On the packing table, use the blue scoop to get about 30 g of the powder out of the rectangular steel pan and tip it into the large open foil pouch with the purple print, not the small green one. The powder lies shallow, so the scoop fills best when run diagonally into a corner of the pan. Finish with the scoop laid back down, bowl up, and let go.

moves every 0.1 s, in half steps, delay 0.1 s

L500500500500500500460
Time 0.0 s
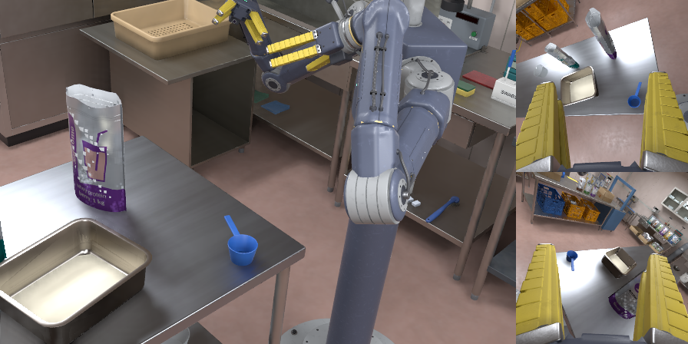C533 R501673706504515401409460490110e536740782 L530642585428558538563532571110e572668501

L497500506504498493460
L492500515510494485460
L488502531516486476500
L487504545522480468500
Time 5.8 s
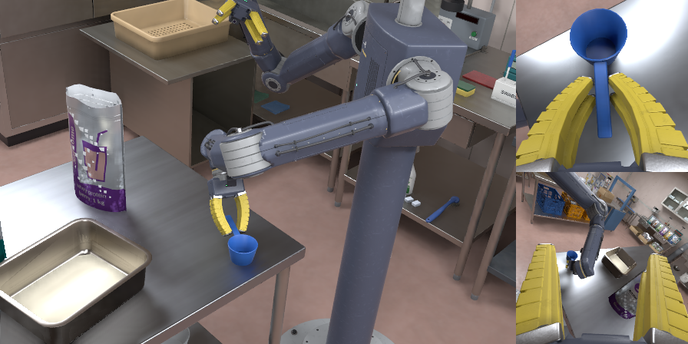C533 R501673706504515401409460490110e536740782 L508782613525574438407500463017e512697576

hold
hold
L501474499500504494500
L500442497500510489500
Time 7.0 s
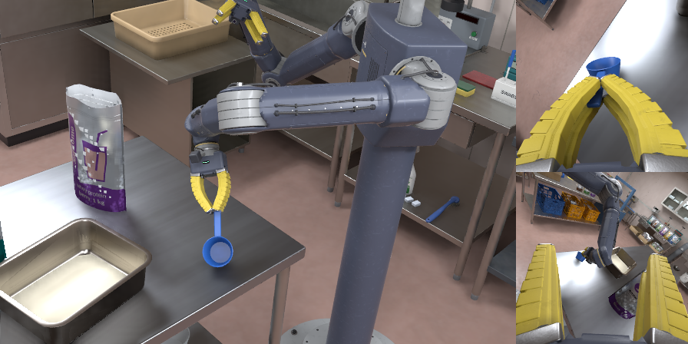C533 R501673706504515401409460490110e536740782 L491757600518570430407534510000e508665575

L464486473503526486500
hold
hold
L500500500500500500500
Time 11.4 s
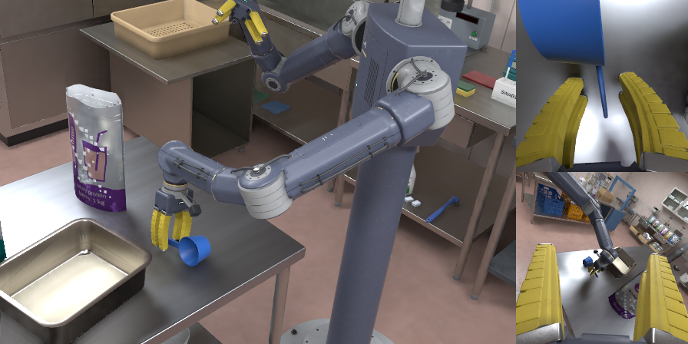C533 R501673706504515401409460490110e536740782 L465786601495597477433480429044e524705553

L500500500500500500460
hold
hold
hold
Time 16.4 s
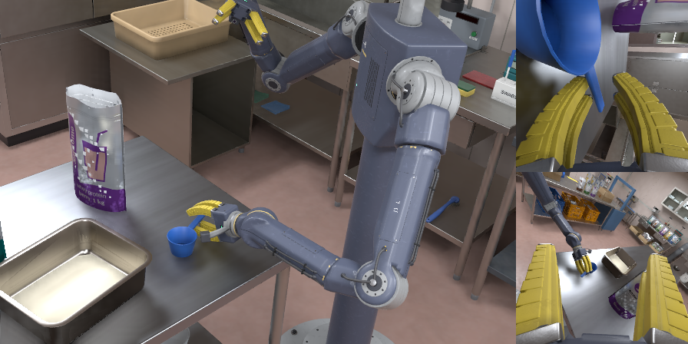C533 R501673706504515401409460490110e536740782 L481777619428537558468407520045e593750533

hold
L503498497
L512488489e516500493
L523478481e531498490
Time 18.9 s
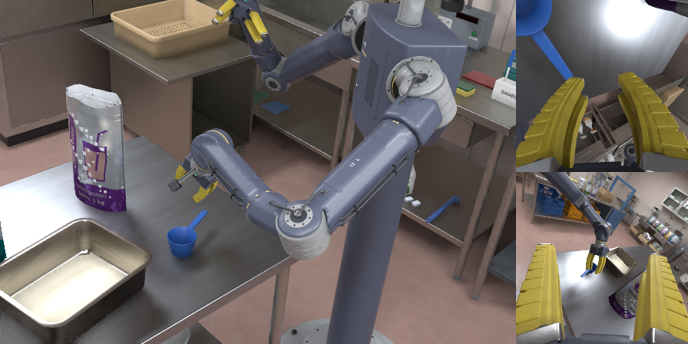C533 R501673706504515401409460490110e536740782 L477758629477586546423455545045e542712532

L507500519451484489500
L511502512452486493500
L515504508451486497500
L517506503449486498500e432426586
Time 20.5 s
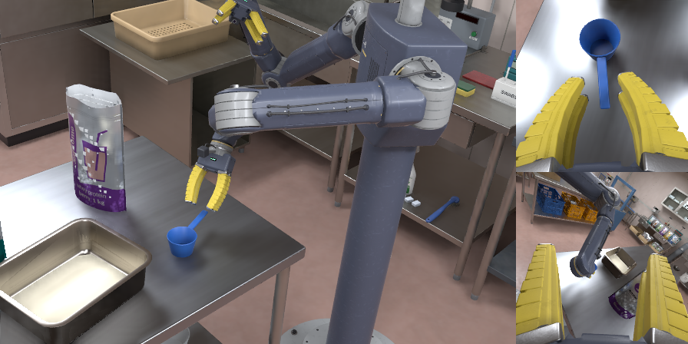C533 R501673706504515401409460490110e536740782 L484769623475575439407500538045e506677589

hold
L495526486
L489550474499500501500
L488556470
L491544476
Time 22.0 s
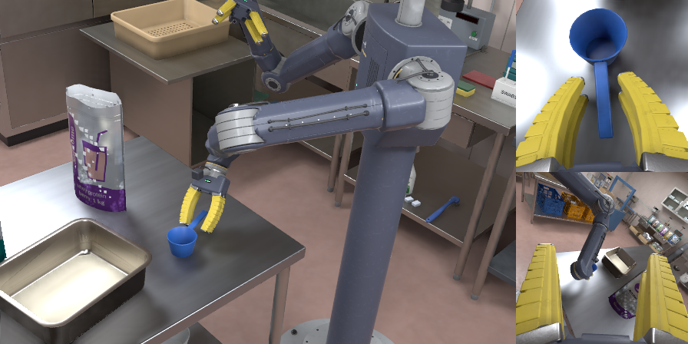C533 R501673706504515401409460490110e536740782 L481783616474574438408500538044e507687585

L500500500500500500466
hold
hold
hold
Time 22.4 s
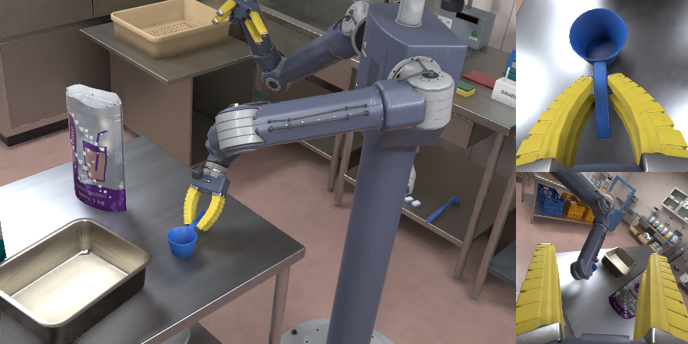C533 R501673706504515401409460490110e536740782 L481782616474574438408500538015e507686585

hold
L500480500499500490500
L499454499496500481500
L489426491494504476500
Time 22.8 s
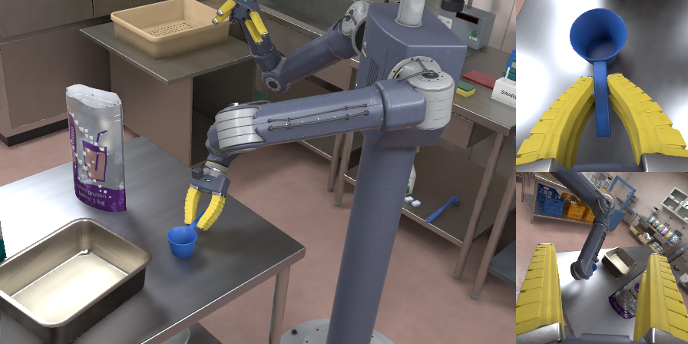C533 R501673706504515401409460490110e536740782 L481780616477575437408504538014e507682585

L478412480491510473500
L466416469490516471500
L460432461490522471500
L458448455491526473500
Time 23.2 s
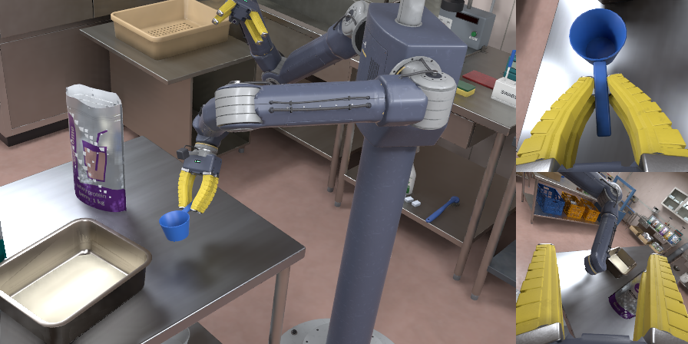C533 R501673706504515401409460490110e536740782 L477765613485574435413522544014e506670584

L455458452494528476500
L455464452494530476500
L455466452492530477500
L456470453494530479500
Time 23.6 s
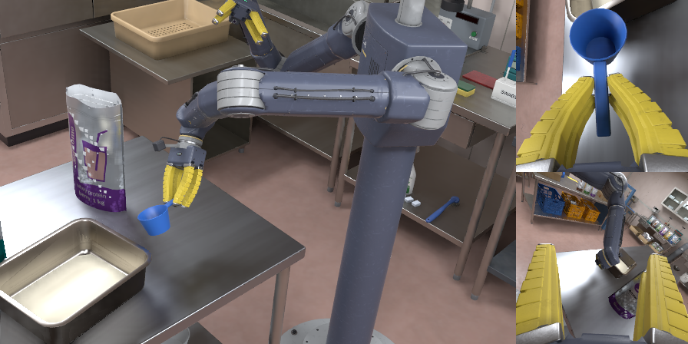C533 R501673706504515401409460490110e536740782 L467754602486573433432542560014e507658580

L458472452494530479500
L459474451492530477500
L459472451492530477500
L459472451492530477500
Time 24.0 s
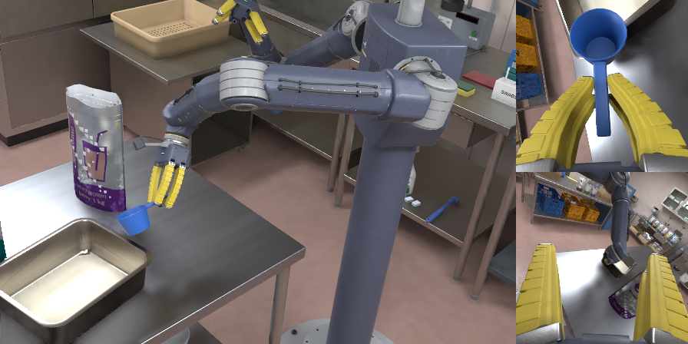C533 R501673706504515401409460490110e536740782 L459749593484573433452553569014e508653577

L461474449494530479500
L462474451494530479500
L463474452492530477500
L465474454492530477500e509494472
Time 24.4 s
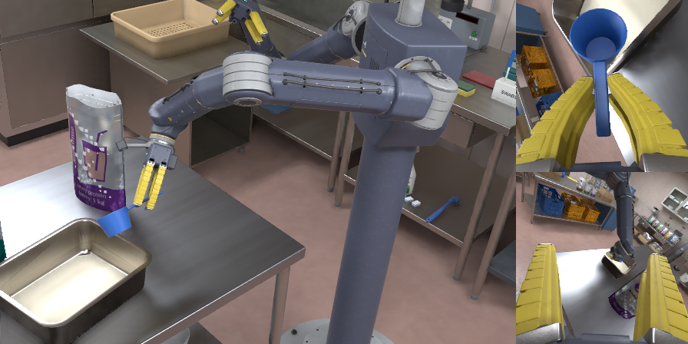C533 R501673706504515401409460490110e536740782 L449743581481572433481564574014e510648573

L466476452491530478500e509502469
L466478449491530478500
L466478452489530477500
L469480455489530477500e508500479
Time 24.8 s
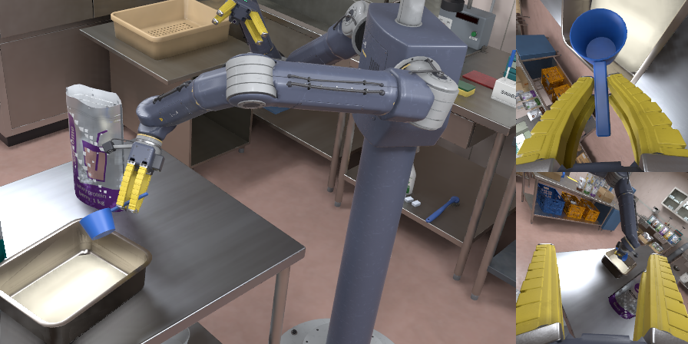C533 R501673706504515401409460490110e536740782 L443738572479571433505569572014e512647568

L472484455491530478500e508506473
L473488454489528477500e508504479
L473492457489528477500e505510482
L476500460491528476500e505520482
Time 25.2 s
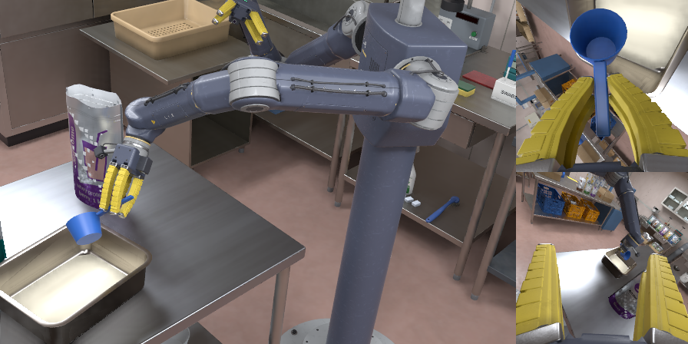C533 R501673706504515401409460490110e536740782 L436735562477570433532571563014e513648564

L480510461491528476500
L484514471492524480500
L488516481495518486500
L495510489496508493500
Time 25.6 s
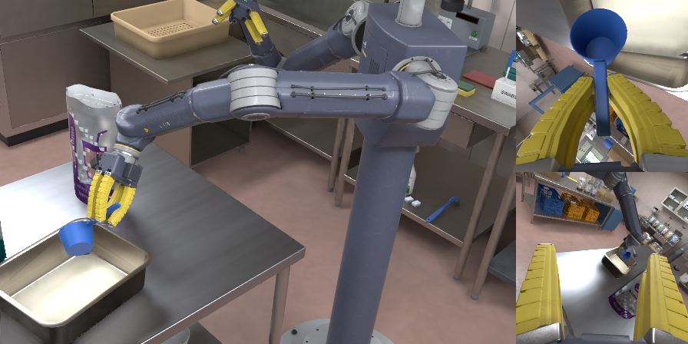C533 R501673706504515401409460490110e536740782 L432736554476570433555567550014e513652562

hold
L500500503
hold
L500500500
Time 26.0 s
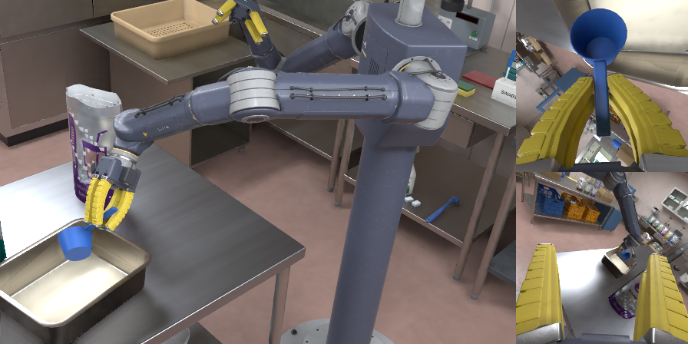C533 R501673706504515401409460490110e536740782 L431738553476570432559566546014e513653562

hold
L500502497500504497500
L497510494497508491500e500514494
L493522490498512486500e500530494
L492532488496516481500e496536498
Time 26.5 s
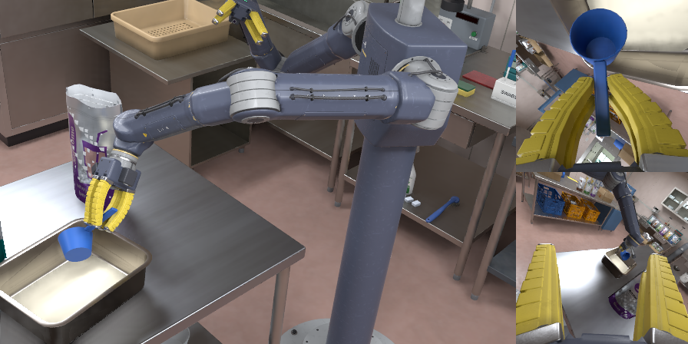C533 R501673706504515401409459490110e536740782 L431738552476570433563564544014e513654561

L493542487494518479500e494538505
L493556490495520477500
L493566493495518480500
L497566494496512487500
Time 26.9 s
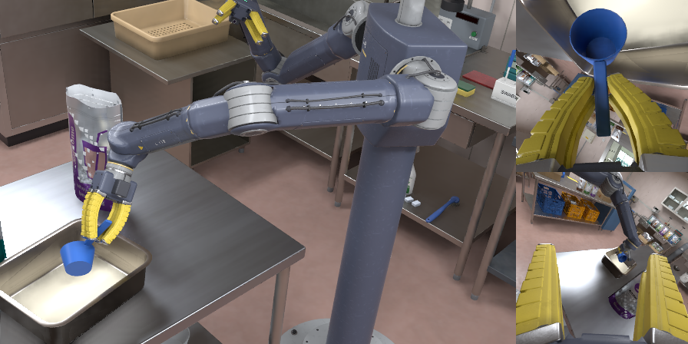C533 R501673706504515401409460490110e536740782 L429747550479571433577555534014e512663563

L500560497497508494500
L500552500499506496500
L500540500499504496500
L500528503499504496500
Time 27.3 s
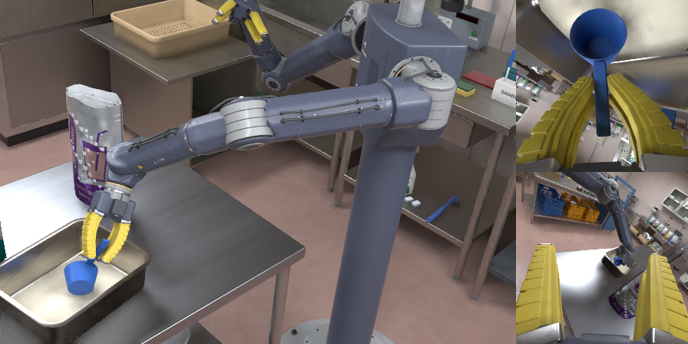C533 R501673706504515401409460490110e536740782 L429760549479571433583550527014e511673566

L500516503
hold
hold
hold
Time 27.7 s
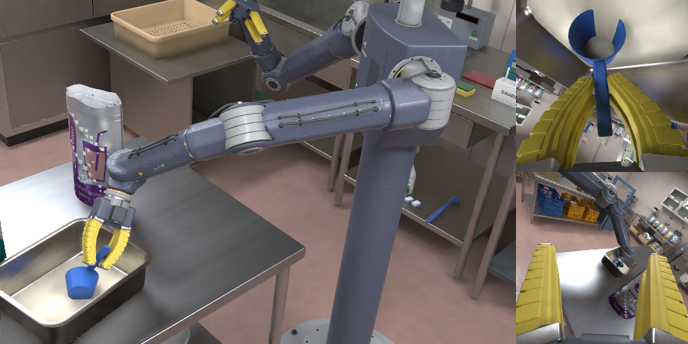C533 R501673706504515401409460490110e536740782 L429764550479571433584548525014e510676567

L500504500
L500506500
hold
hold
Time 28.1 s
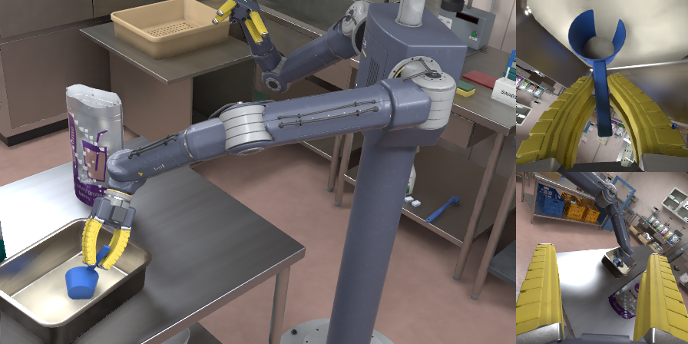C533 R501673706504515401409459490110e536740782 L429764550479571433584548525014e510676567

L500500500
L498496504500502497500e501504499
L492494521500502494500e497514511
L486496541502502493500
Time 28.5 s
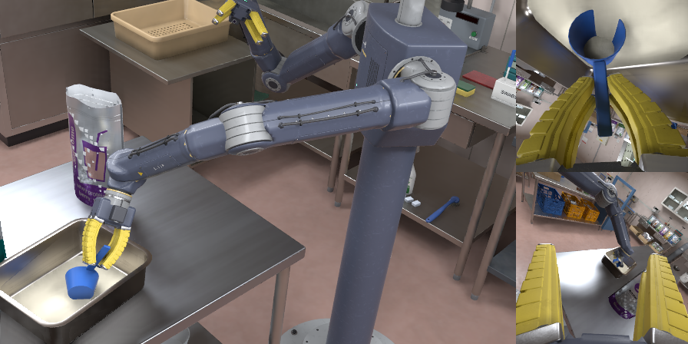C533 R501673706504515401409460490110e536740782 L429764550479571433584548525014e511676567

L483498552503502492500
L484498553503502492500
L486498549509502492500
L486498546512502492500
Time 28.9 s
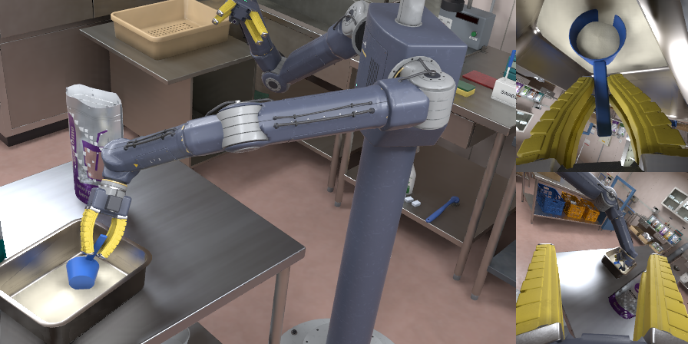C533 R501673706504515401409460490110e536740782 L426763559483574435587542525014e508679575

L485496539516502493500
L485496536517504495500
L489498521517502495500
L496498507517502495500
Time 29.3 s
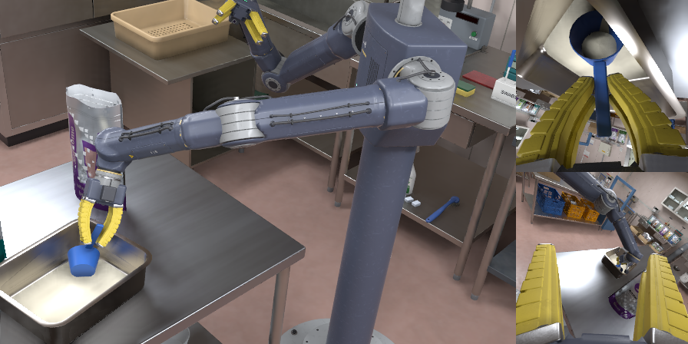C533 R501673706504515401409460490110e536740782 L423763568486581443590535527014e507680581

L499498496521502496500
L499496487528502498500
L498498480533502500500
L498500477535502500500
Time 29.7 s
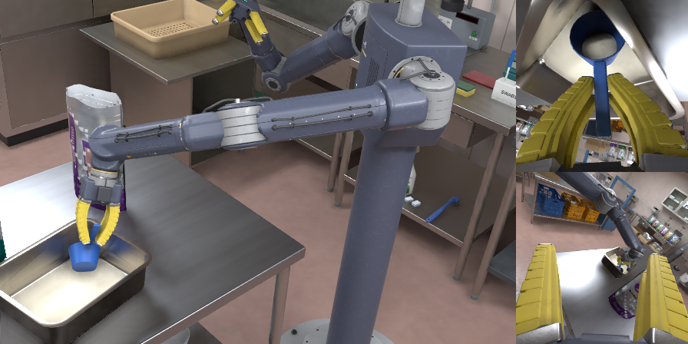C533 R501673706504515401409460490110e536740782 L422762568488591459591526531014e509680574

L499502479537504501500
L501500480539502504500
L501488480538502505500
L501466483538502505500
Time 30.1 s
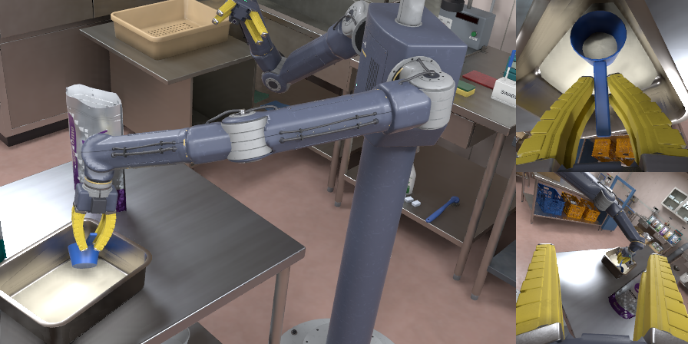C533 R501673706504515401409460490110e536740782 L422763564487597482592519535014e512681565

L499434487537502507500
L498408489537502507500
L497396491534502507500
L499398493531502507500
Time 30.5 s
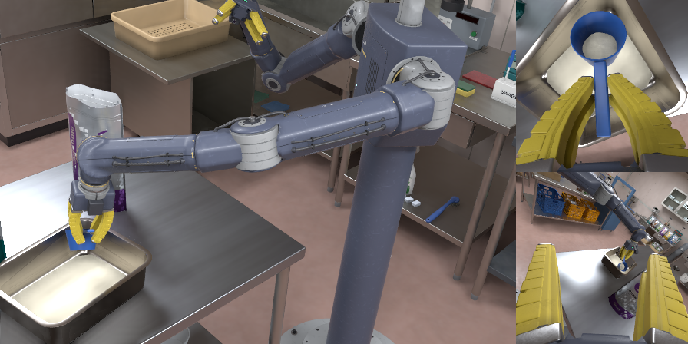C533 R501673706504515401409460490110e536740782 L421748561482598511592513538014e518674550

L500416494524502505500
L500438494518502505500
L500468500
hold
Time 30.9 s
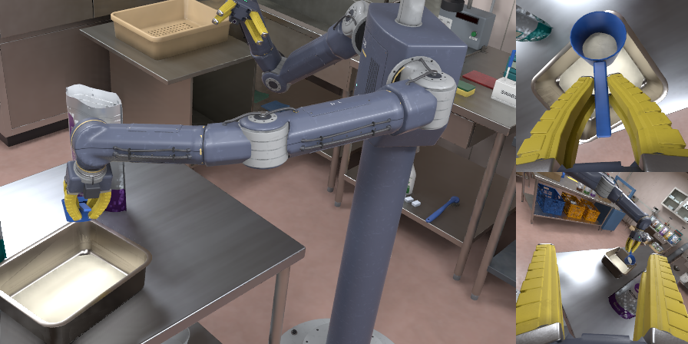C533 R501673706504515401409460490110e536740782 L421732560479594526592510539014e520669546

hold
hold
L498484516504498499500
L496466534510496496500
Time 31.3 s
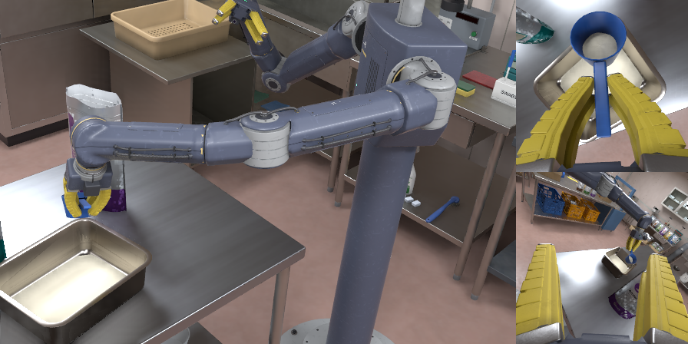C533 R501673706504515401409460490110e536740782 L421731560479594527592510539014e520669546

L493448554514494495500
L494438563516492493500
L494432569517492492500
L492428571520492492500
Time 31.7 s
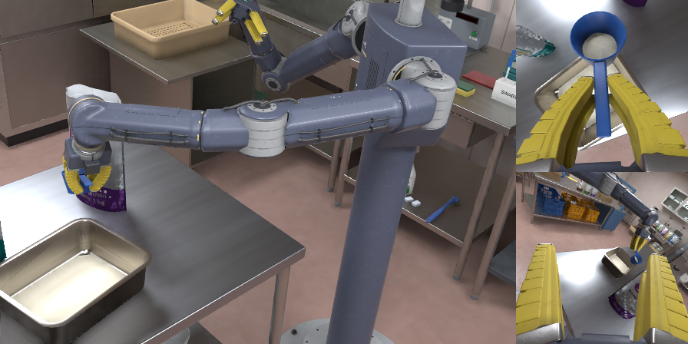C533 R501673706504515401409460490110e536740782 L420718573481591537589501545014e517663551

L494430572520492492500
L496430572517492492500
L499432575517494492500
L499434575519494493500
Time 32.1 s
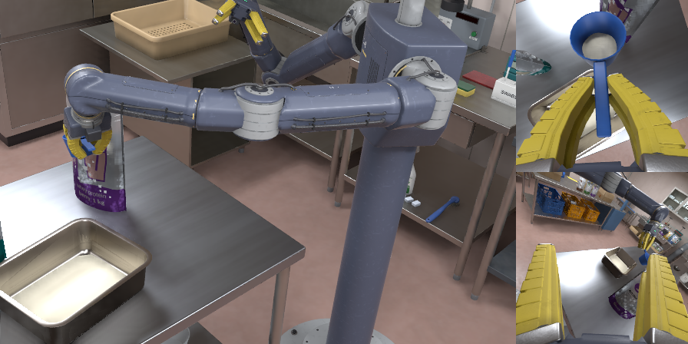C533 R501673706504515401409460490110e536740782 L419705587484587546587490549014e515659555

L501436576519496493500
L502440578519498493500
L503448585520498492500
L506458591520500492500
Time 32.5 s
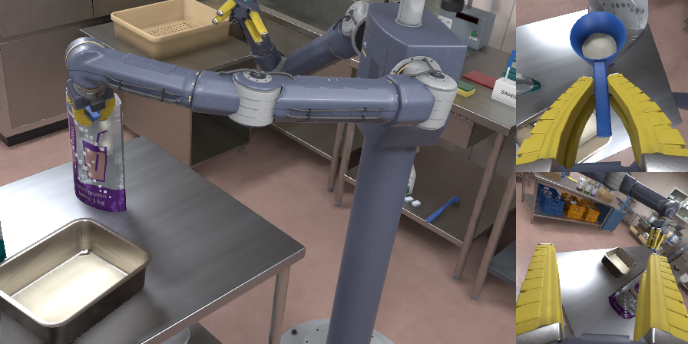C533 R501673706504515401409460490110e536740782 L420690606487580558584478549014e512653563

L513474595519502491500
L517490597517502486500
L521502593519500479500
L521508584521498475500
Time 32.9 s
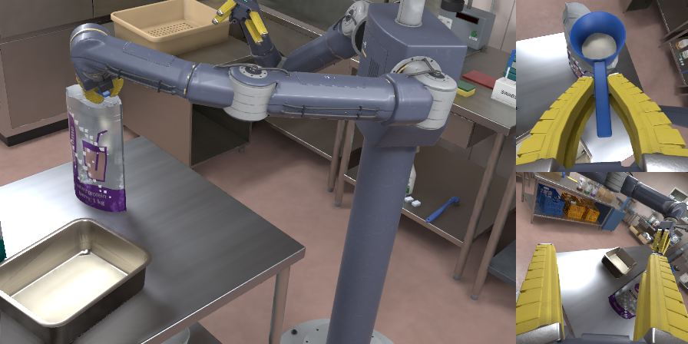C533 R501673706504515401409460490110e536740782 L422687623494574567582466545014e511654568

L518510560518496478500
L512508533513494485500
L507504513
L501502504503500497500
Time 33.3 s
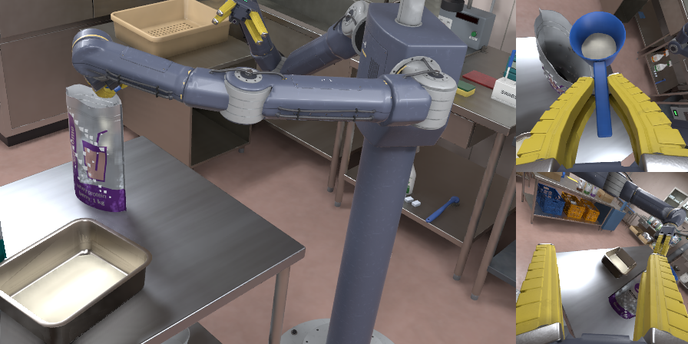C533 R501673706504515401409460490110e536740782 L426689634502567574575450543014e509659573

hold
L500498500500500500500
hold
hold
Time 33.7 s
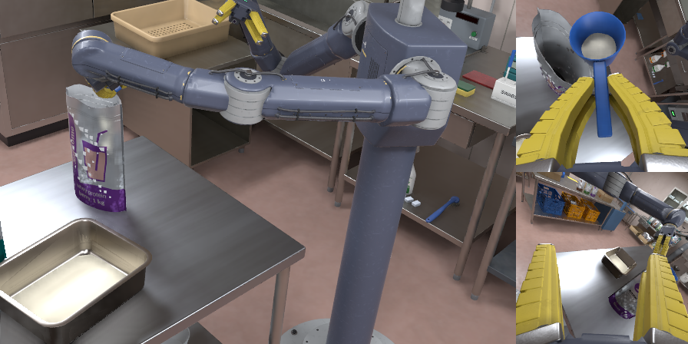C533 R501673706504515401409460490110e536740782 L426689635502566575575449543014e509659573

L503502506504498493500
L508502512510494485500
L511502517515490478500
L514502517518488472500
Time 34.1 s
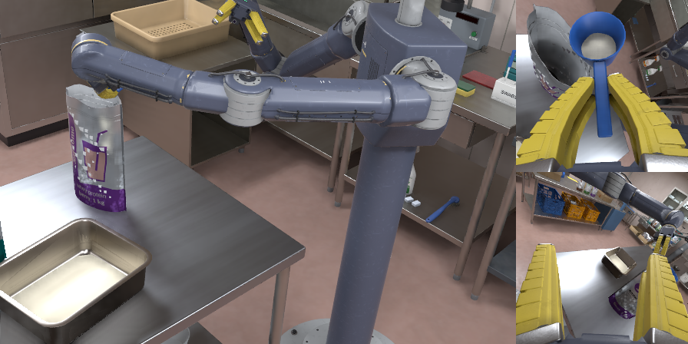C533 R501673706504515401409460490110e536740782 L427689637505562579568440543014e508661573

L511502514518488469500
L505500511518486469500
L501498510519486471500
L500500506521484470500
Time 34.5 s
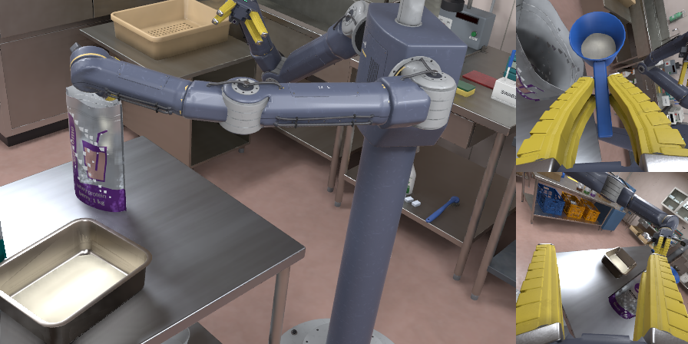C533 R501673706504515401409460490110e536740782 L429689639509551586551424540014e508665574

L497500503521484470500
L499498501519486471500
L496496501519488471500
L494498500519488468500
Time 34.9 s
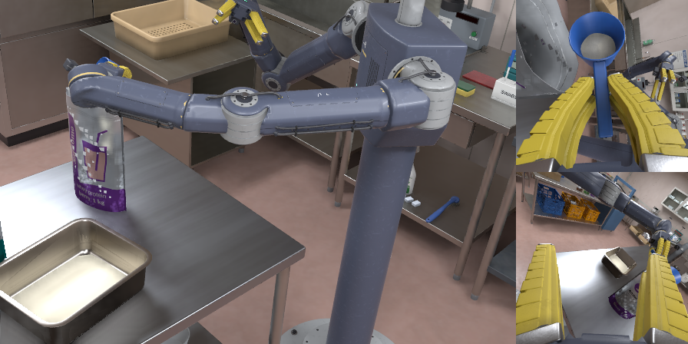C533 R501673706504515401409460490110e536740782 L428689640509535593525408531014e508672574

L494498500519488468500
L494496500521488470500
L493496498521488470500
L493496496521490470500
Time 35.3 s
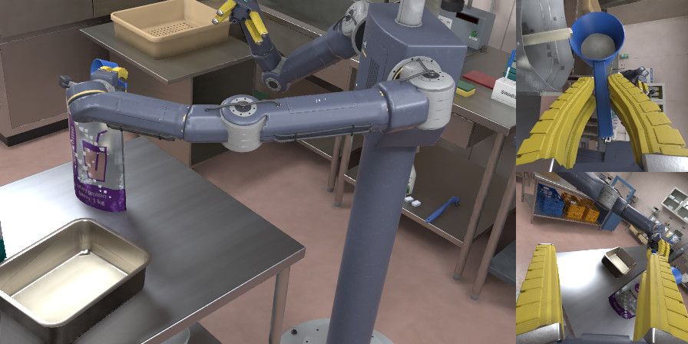C533 R501673706504515401409460490110e536740782 L427688640508521598503402521014e508676574

L492494494521490470500
L490494493521490470500
L489496491522492468500
L489496491522494468500
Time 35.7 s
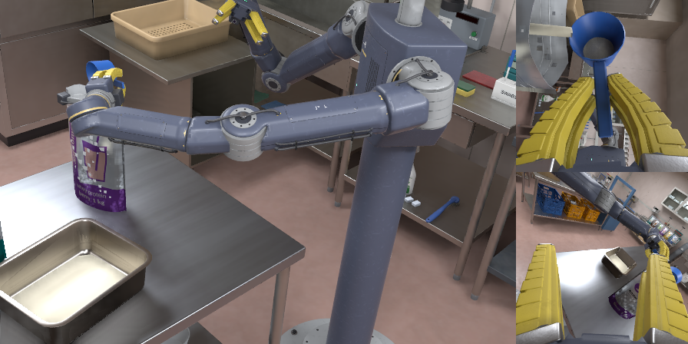C533 R501673706504515401409460490110e536740782 L425687638503505600480402506014e509682574

L490496493522494468500
L490498490522494468500
L489498488524494470500
L488498490523496472500
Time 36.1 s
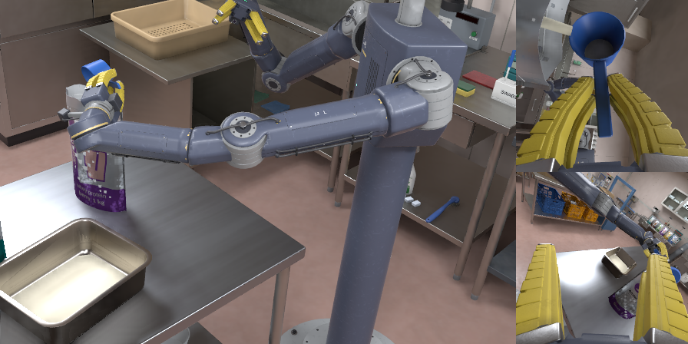C533 R501673706504515401409460490110e536740782 L423686636498487599455412487014e510689575

L490498490519496477500
L493500493513498482500
hold
L499498499503500497500
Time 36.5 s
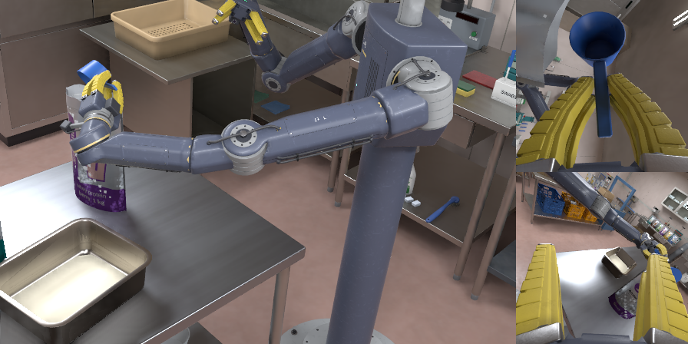C533 R501673706504515401409460490110e536740782 L421686634494477597444420478014e511692575

L500498500
L500500500
L503498503
L514488509493508496500
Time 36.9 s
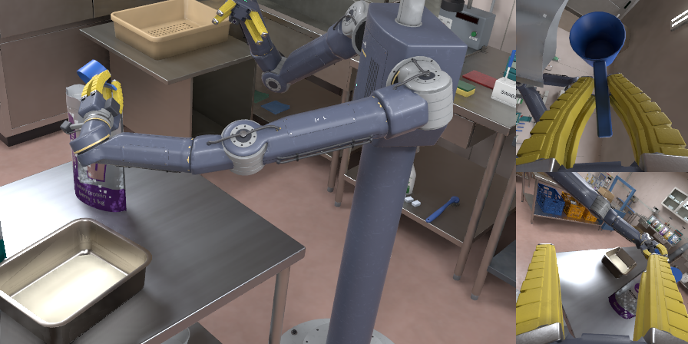C533 R501673706504515401409460490110e536740782 L421686635494477597444420477014e511692575

L529476516486516491500
L547468524476524487500
L560472529468528483500
L566484526464528482500
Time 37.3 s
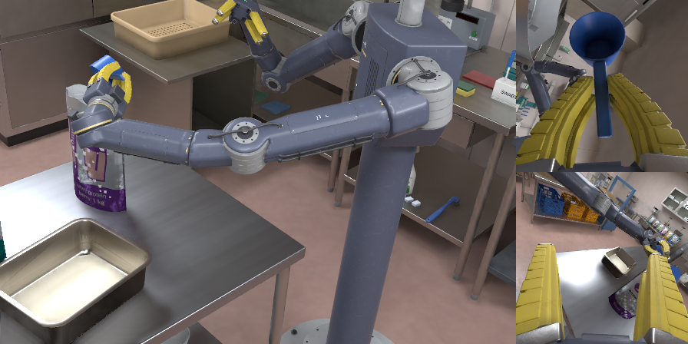C533 R501673706504515401409460490110e536740782 L428681639505489599436423495014e511688571

L566500520461524482500
L561518509457520483500
L557530502454516483500
L550540497452512484500
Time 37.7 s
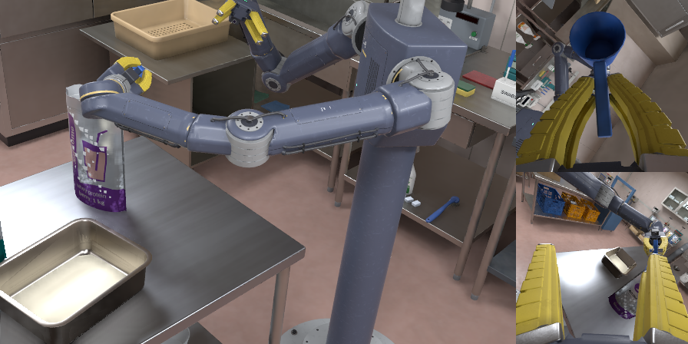C533 R501673706504515401409460490110e536740782 L443683642522520596428438530014e513677562

L547548492451508486500
L541552489451506489500
L539554488451504489500
L536556486451502489500
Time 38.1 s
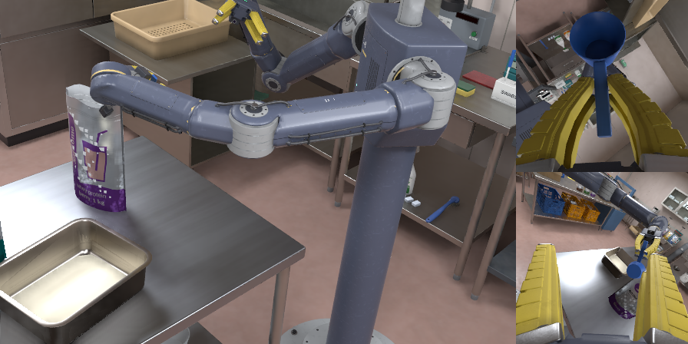C533 R501673706504515401409460490110e536740782 L452694640529549582424459551014e514668557

L536556486449500490500
L534556484449498493500
L534558484449496493500
L536558483451494494500
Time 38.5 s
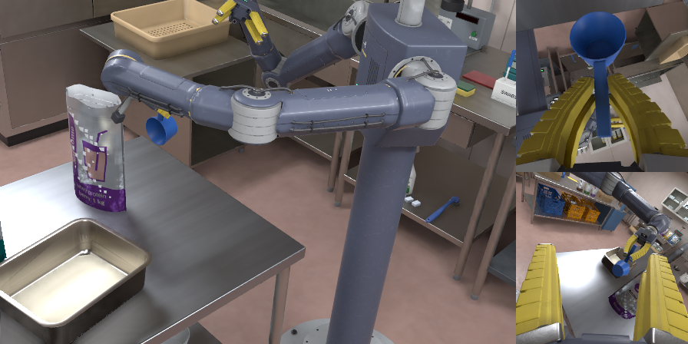C533 R501673706504515401409460490110e536740782 L459705637531571563422481559014e515662557

L537558484451494494500
L537556484451492497500
L539558483451492497500
L542556483450490500500
